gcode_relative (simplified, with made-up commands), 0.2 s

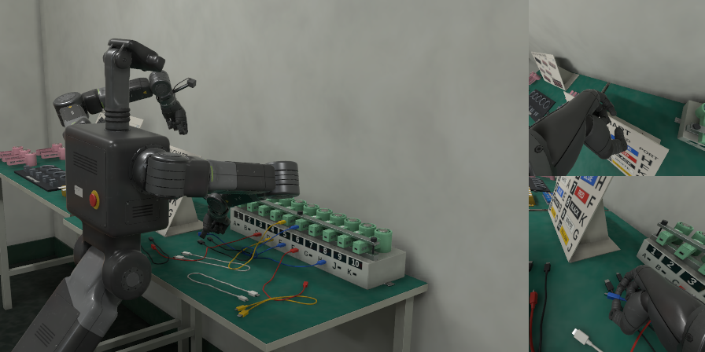R 374 161 38, -25 32 -91, 79 61 0, 0, tips 17 36 106, 19 55 108, 6 45 65, -10 42 58, -21 41 53. L 473 426 322, 14 -26 -95, -65 -75 11, 14, tips 17 -27 107, 17 -67 108, 6 -44 74, -10 -41 66, -22 -39 60. Base. Camera -779 -1593 776, 60 76 -25, 78 -62 1

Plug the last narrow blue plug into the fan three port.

T1 G91 G1 X2.3 Y-1.1 Z17.1 A-1.4 B1.3 C-3.1 S0.0
T1 M100 (thumb) 0.4 4.1 -1.4
T1 M100 (index) 0.4 -3.3 -2.0
